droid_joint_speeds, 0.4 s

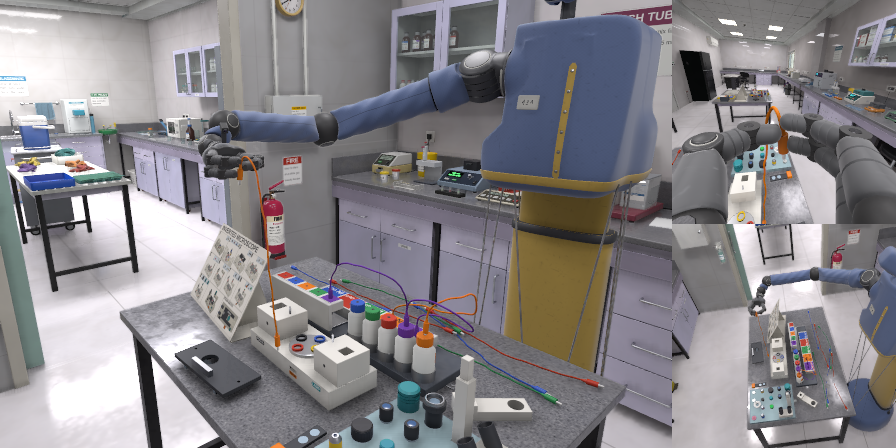R joints 49 61 -40 76 -48 52 135, 898 -436 523, 33 94 -8, 94 -34 -1, 2, tips 0 -15 158, 15 5 160, -15 14 162. Torso joints 918. Base. Camera 1550 465 690, -71 -65 -27, -67 74 -1

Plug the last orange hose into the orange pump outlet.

[-0.59, 0.03, 0.61, 0.41, 0.46, -0.41, 0.41, 1.00, 0.000, 0.000, 0.000, 0.000, 0.000, 0.000, 0.000, 0.000, 0.000, 0.000, 0.000, 0.000, 0.000]
